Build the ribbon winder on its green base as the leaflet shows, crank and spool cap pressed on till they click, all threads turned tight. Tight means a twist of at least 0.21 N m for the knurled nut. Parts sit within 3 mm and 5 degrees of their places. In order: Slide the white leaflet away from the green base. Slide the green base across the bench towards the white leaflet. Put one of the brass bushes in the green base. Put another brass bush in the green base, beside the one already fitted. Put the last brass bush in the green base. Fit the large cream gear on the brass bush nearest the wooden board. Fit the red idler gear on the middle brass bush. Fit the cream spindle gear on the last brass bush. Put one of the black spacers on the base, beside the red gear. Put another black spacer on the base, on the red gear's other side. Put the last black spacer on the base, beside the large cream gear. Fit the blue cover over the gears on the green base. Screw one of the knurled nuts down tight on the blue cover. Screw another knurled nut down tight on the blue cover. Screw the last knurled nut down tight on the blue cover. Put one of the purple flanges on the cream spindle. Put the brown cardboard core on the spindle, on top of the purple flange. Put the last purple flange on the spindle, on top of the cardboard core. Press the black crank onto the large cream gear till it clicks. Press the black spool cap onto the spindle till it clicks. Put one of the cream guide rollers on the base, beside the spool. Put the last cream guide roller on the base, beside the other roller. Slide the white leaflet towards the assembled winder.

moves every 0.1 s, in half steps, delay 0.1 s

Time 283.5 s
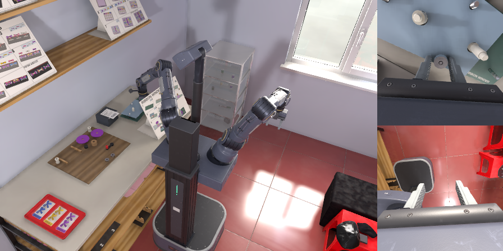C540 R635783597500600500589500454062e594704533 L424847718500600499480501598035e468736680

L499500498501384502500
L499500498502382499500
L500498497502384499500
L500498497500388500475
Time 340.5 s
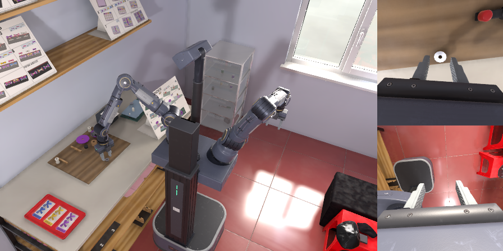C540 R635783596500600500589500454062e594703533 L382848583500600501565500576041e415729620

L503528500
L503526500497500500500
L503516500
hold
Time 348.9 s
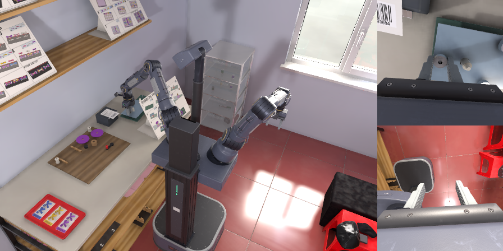C540 R635783597500600500589500454062e594703533 L401845696500600500556500583027e448731669

L499498498500608500500
L499498498500610500500
L499498498502610499500
L499498498502610499500
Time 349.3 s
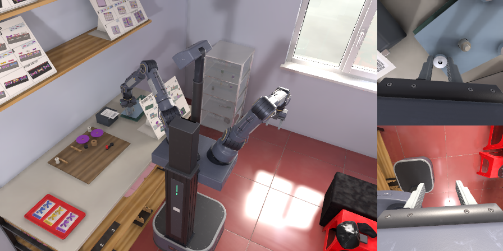C540 R635783597500600500589500454062e594703533 L400845696500600500596500527027e443729664

L499498498500608500500
L500498500500608500500
L500498500500610500500
L502498499500610500500
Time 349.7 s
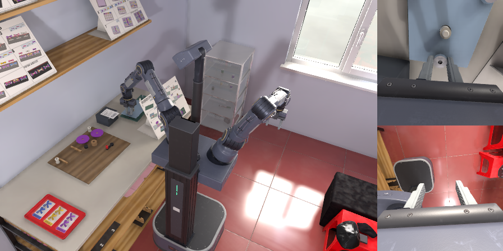C540 R635783597500600500589500454062e594703533 L400845696500600499587500451027e438729660

L502498499502610499500
L502498499502610499500
L502498499500600500500
L502498499500564500500
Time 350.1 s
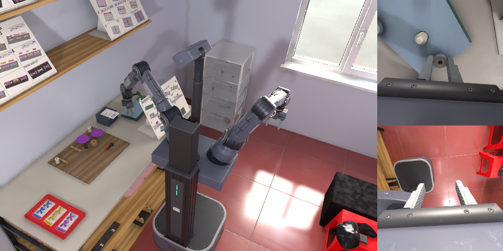C540 R635783597500600500589500454062e594703533 L400845696500600500526500404027e434729655

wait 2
L503498498500500500500
L503498498500500500510
L503498498500500500508
hold
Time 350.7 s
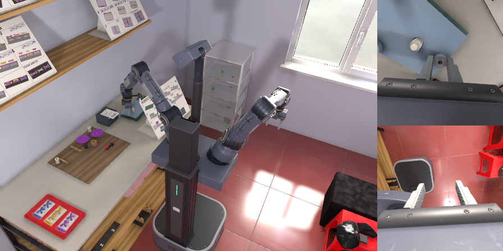C540 R635783597500600500589500454062e594703533 L400845696500600500516500401027e433729655

hold
L499498498500492500500
L499498498500452500500
L500500497500410500500e521500522
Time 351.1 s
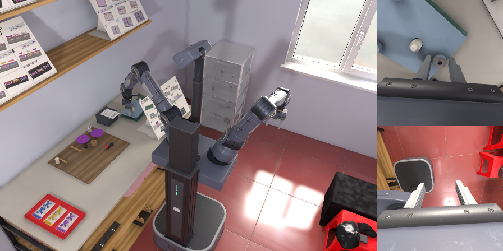C540 R635783597500600500589500454062e594703533 L400845696500600500522500402035e434729656

L500500497500388500500
L502498499500384500500
L500498500500384500500
L502498499500382500500
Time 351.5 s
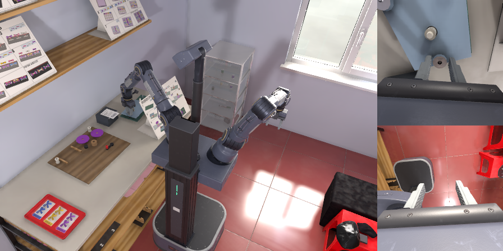C540 R635783597500600500589500454062e594703533 L400845696500600500591500459035e439729660

L500498497500384500500
L500498497500384500500
L500498497500384500500
L502498499500382500500
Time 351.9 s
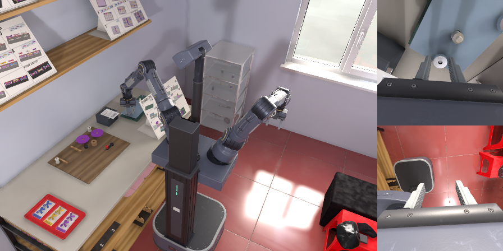C540 R635783597500600500589500454062e594703533 L400845696500600500595500532035e444729665

L502500499500384500500
L500500500500384500500
L499498498500382500500e530514527
L500498497500382500500
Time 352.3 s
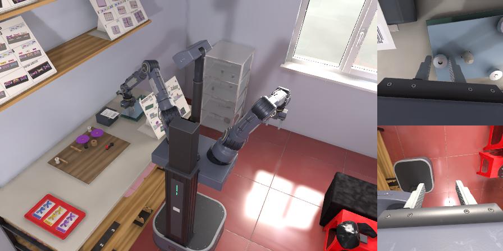C540 R635783597500600500589500454062e594703533 L400845696500600500539500592035e449732670

L502498499500382500500
L500500497500382500500
L499500498500384500500
L500498497500384500500
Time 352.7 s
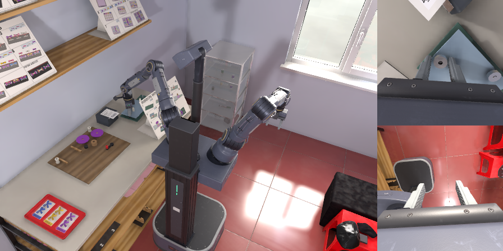C540 R635783597500600500589500454062e594703533 L400846696500600500455500589035e455735675

L502498499500384500500
L500498497500380500500
L499500498500382500500
L499498498500392500484e527524523
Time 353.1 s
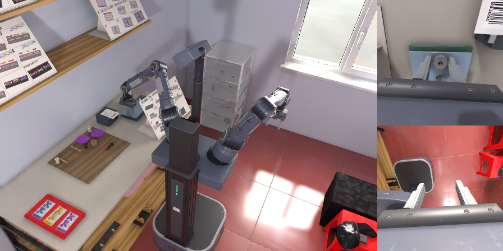C540 R635783597500600500589500454062e594703533 L400845696500600500403500524035e460739679

L500498497500432500500
L502498499
hold
L500500497500508500500
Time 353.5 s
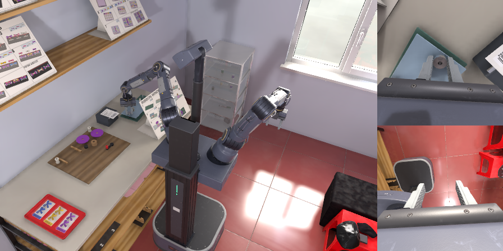C540 R635783597500600500589500454062e594703534 L400845696501600500401501483027e462741681

L500500497501548502500
L500500497501592502500
L500500497500612500500
L500500497500618500500
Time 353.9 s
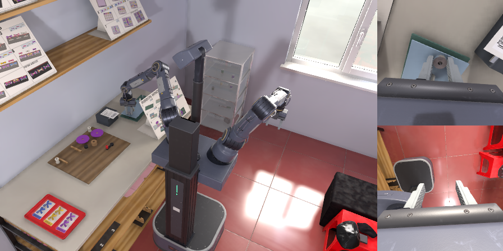C540 R635783597500600500589500454062e594703534 L400845696500600500404500528027e459738679

L500500497500616500500
L500500497500616500500
L500500497500616500500
L500500497500616500500
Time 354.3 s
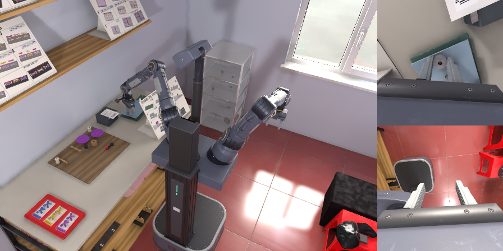C540 R635783597500600500589500454062e594703534 L400845696500600500467500594027e453734674

L502500496500618500500e477488479
L502500496500618500500
L502500496500616500500
L502500496499618498500
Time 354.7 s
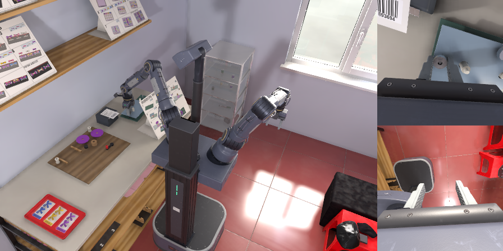C540 R635783597500600500589500454062e594703534 L400846696500600500540500592027e448731669

L502500496499618498500
L502500496500616500500
L502500496500616500500
L501500494500618500500
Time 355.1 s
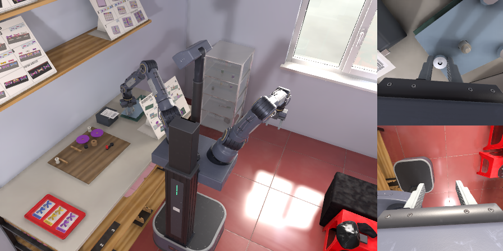C540 R635783597500600500589500454062e594703534 L400846696500600500595500530027e443729664

L501500494500620500500
L499498496500618500500
L499498496498616501500
L499498496498616501500
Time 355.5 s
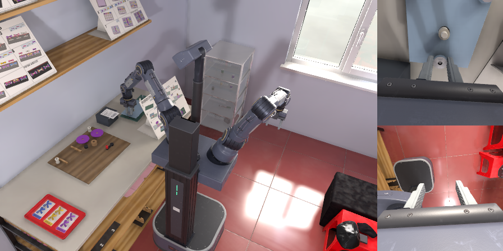C540 R635783597500600500589500454062e594703533 L400846696500600500585500447027e437729659

L499498496500618500500
L499498496500610500500
L499498496500566500500
L498498497500526500500
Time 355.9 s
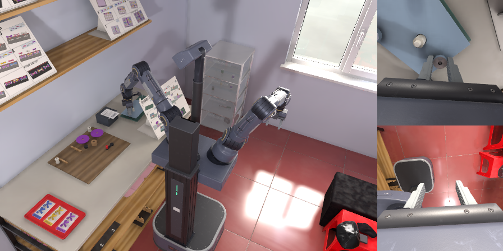C540 R635783597500600500589500454062e594703533 L401846696500600500521500402027e433729655

hold
hold
L498498497500498500510
L498498497500498500508
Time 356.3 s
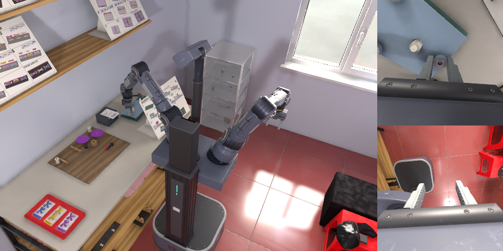C540 R635783597500600500589500454062e594703533 L401846696500600500515500401027e433729655

hold
hold
L502498499500490500500
L502500499500452500500e516498515
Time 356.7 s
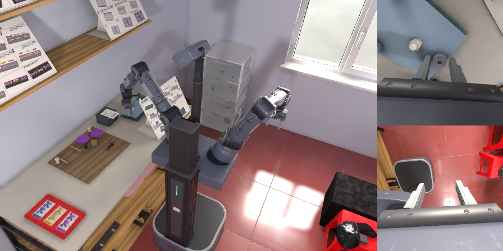C540 R635783597500600500589500454062e594703533 L400846696500600500523500403035e433729655

L502500499500410500500
L502498499500388500500
L502498499500384500500
L502498499500382500500
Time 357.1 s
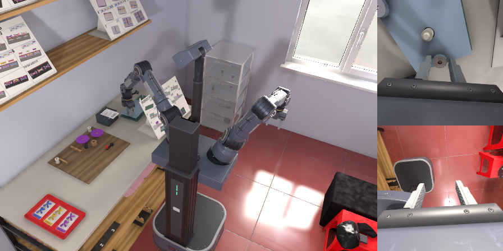C540 R635783597500600500589500454062e594703534 L400846696500600500580500440035e438729659

L502498499500384500500
L500498497500384500500
L500500497500384500500
L499500498500384500500
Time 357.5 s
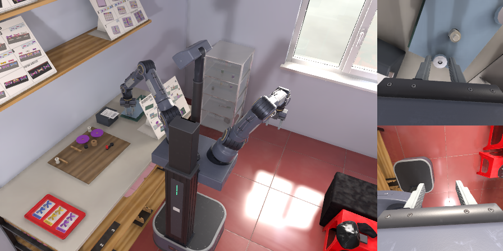C540 R635783597500600500589500454062e594703534 L400846696500600500598500521035e443729664

L500498500500384500500
L502498499500382500500
L502498499500384500500
L500500497500384500500
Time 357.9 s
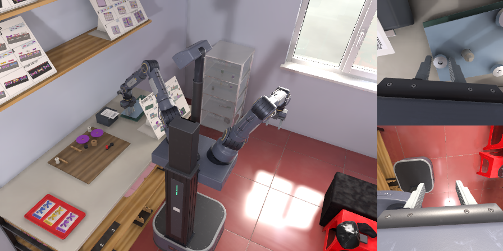C540 R635783597500600500589500454062e594703534 L400846696500600500548500587035e448731669

L500500497500382500500
L500498497500382500500e530518527
L500498500500384500500
L500498500502382499500
